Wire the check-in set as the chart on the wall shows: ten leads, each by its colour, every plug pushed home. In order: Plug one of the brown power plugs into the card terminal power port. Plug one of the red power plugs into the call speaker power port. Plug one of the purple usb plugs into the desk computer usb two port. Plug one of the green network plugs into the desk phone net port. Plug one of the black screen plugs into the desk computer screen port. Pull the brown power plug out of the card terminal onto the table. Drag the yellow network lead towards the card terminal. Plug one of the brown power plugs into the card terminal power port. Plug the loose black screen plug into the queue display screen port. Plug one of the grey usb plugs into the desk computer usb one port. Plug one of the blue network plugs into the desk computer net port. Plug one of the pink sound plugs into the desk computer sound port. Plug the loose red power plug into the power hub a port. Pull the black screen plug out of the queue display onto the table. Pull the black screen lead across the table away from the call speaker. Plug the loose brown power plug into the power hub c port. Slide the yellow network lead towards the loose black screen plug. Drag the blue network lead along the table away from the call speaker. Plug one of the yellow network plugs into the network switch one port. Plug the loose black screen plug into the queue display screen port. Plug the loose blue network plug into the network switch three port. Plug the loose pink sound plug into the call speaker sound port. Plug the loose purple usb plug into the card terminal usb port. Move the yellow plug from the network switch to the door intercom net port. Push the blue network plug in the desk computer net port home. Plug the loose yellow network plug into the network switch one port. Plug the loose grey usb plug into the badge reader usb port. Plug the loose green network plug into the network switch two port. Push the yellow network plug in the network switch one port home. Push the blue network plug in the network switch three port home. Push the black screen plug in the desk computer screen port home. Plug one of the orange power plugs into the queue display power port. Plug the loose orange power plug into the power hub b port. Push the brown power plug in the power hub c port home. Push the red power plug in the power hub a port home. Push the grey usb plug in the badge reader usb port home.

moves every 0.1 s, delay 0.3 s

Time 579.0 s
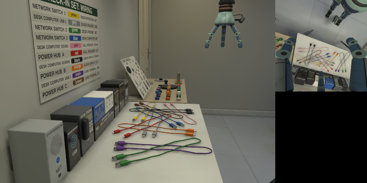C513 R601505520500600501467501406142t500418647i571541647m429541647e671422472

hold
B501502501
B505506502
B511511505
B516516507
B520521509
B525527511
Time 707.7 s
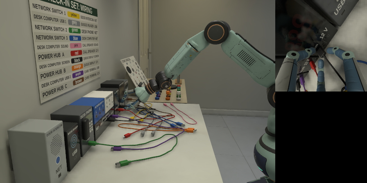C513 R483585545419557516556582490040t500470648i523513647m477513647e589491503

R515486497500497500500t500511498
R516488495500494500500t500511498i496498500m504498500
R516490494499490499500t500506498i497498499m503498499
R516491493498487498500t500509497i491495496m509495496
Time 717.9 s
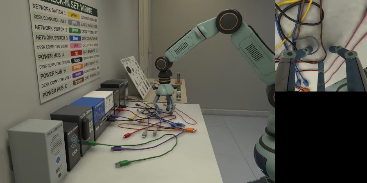C513 R535589531505600501599495511052t500466646i529517647m471517647e597481496

R487486498
R489483499
R493482499
R496484499t500501500
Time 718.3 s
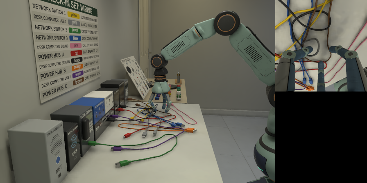C513 R529585530505600501599495511052t500465646i529517647m471517647e595483496

R498491500
R499497500
hold
hold
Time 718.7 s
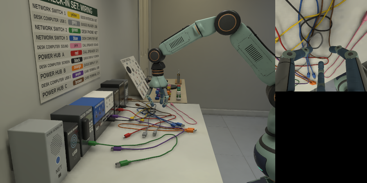C513 R526578529505600501599495511052t500466646i529517647m471517647e596482495

R499491494500498500500
R497482485500495500500
R496482472500492499500
R494487461500489498500
R493493450501486498500
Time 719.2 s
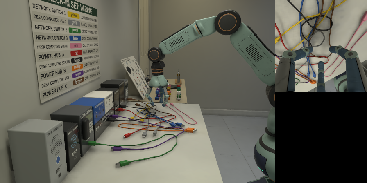C513 R526576528505600501599495514052t500466646i529517647m471517647e597480493

R492498443501485499500
R492502440500485499500
R492506442500485498500
R493509447500486498500
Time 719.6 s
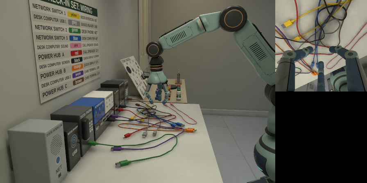C513 R523571509507600503595493531052t500466646i529517647m471517647e598478486

R494511452500488498500
R495511460499489499500
R495512466499490499500
R496513475500493499500
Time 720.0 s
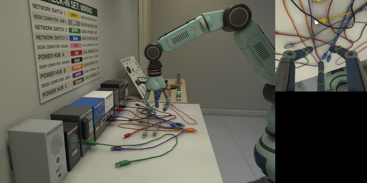C513 R520574484508599506585490551052t500466646i529517647m471517647e595480478

R498513483500495500500
R499509492
R500503498
hold
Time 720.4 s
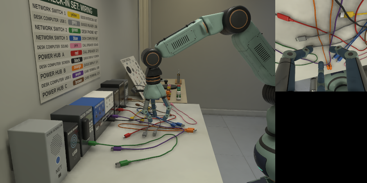C513 R518579471509599508578488562052t500466646i529517647m471517647e591483474

hold
R500504501
R500509501
R500512501
R500513501
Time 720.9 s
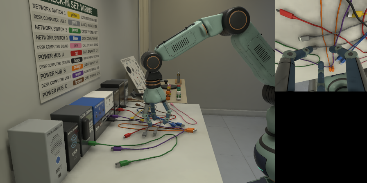C513 R518581469509599507577489563052t500466646i529517647m471517647e591483474

R500511500500499500500
R500508500
R500505500500500500500
R501503500
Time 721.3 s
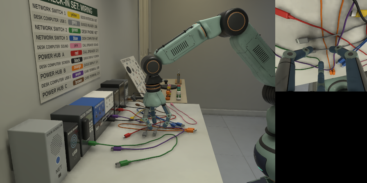C513 R518586470509599507577489563052t500466646i529517647m471517647e589485474

R503501499
R504499499
R504498499
R505498498
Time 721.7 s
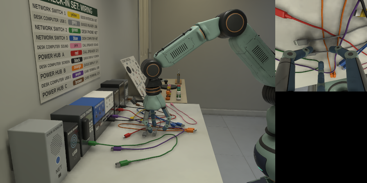C513 R518588470509599507577489563052t500466646i529517647m471517647e589485474

R506498498
R506497499
R506497499
R506497498
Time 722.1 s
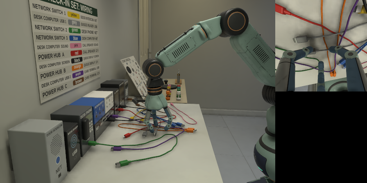C513 R520587469509599507577489563052t500466646i529517647m471517647e591483474

R505495498
R503492499t500506500i495497500m505497500
R499487501497498501500t500510500
R494484502494495502500t500505500i495497500m505497500
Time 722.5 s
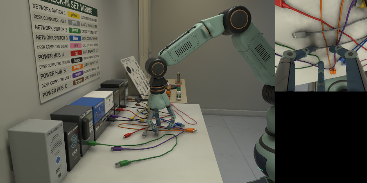C513 R523586468509599507577489563052t500466646i529517647m471517647e593481474

R491486504490492505500t500505500i495497500m505497500
R490490504486489507500t500501500i498499499m502499499
R491493504484488507500t500506498i493496497m507496497
R489495504482487508500t500502499i496498499m504498499
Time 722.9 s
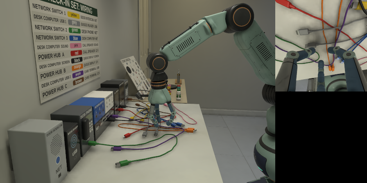C513 R521580468506600501573495568039t500474646i524514647m476514647e596479476

R489496504482486508500t500506498i492495497m509495497
R489497505482486508500t500498501i503502501m498502501
R489498505482486509500t500503499i497498499m503498499
R488499505481485510500t500497501i504502502m496503502
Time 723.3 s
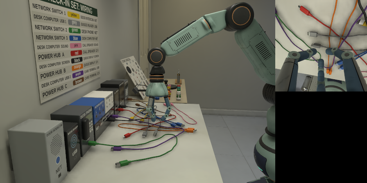C513 R517577470497597477558520579028t500478645i519511645m481511645e597479481

R488500504480485510500t500498501
R488502504480485509500
R488503504480485509500i501501501
R490504504482486509500
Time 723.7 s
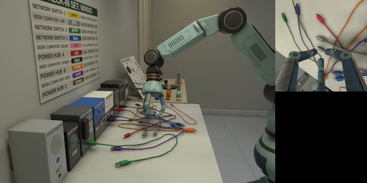C513 R512576471492587451536548580027t500479645i518510645m482511645e592484487

R493506503485488508500
R495507502487490506500
R496508502490493504500
R497508501493495503500
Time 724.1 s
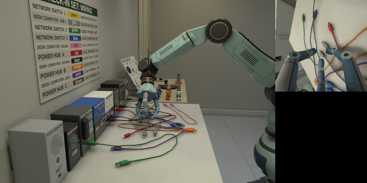C513 R507577472496567426509574567031t500477646i520512647m480512646e582494495

R499505500
hold
R500501500499500500500
hold
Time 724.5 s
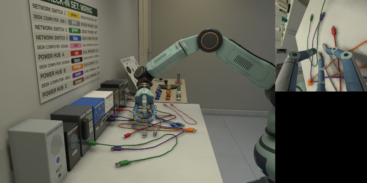C513 R506580472500559419500581559031t500477646i520512647m480512646e578501498

R500500500500500500500
R500501499t500498500i501501500m498500500
R499507493501497500500
R498513487501493500500m499500500
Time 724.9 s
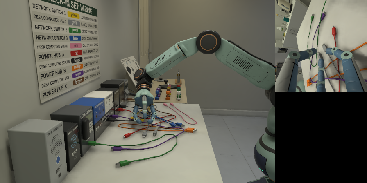C513 R506580472500558419500581558031t500477646i520512647m480512646e578501498

R498515485500492500500
R500514487500492499500
R501511489500494500500
R500509491500497500500
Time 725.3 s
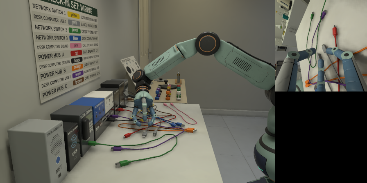C513 R505584469505559419496581559034t500475646i521512647m479512646e574506496

R500505493500498500500
R500503495t500504500i496497500m504498500
R501503498
R501504499t500504500i495497500m504498500
